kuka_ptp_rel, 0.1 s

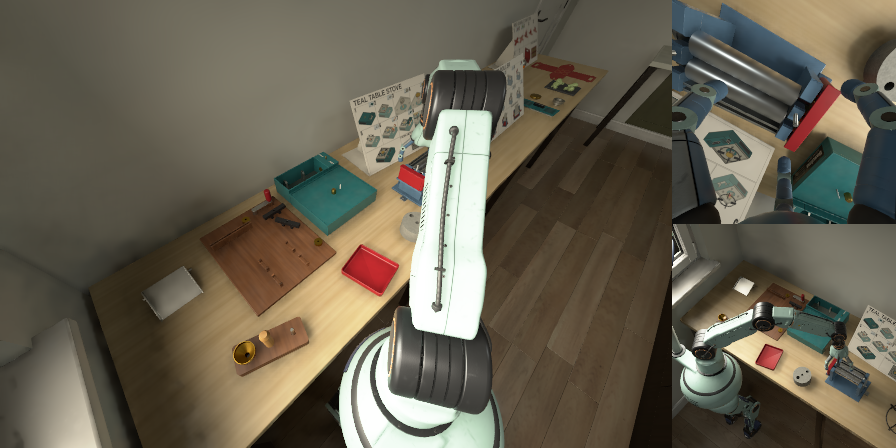R joints 56 48 64 -1 61 -142, 349 -562 154, -2 -13 -99, 5 99 -13, 125, tips 0 -70 147, 62 35 147, -61 36 146. Torso joints 313. Base. Camera 25 158 700, 46 -43 -78, -69 -73 0

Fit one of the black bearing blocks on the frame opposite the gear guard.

PTP_REL {A1 -0.82, A2 -1.57, A3 1.14, A4 -0.09, A5 0.66, A6 3.35}
GRIP(105.3)
SET_index({index_x -3.4, index_y -1.8, index_z 0.1})
SET_middle({middle_x 3.4, middle_y -2.1, middle_z 0.1})
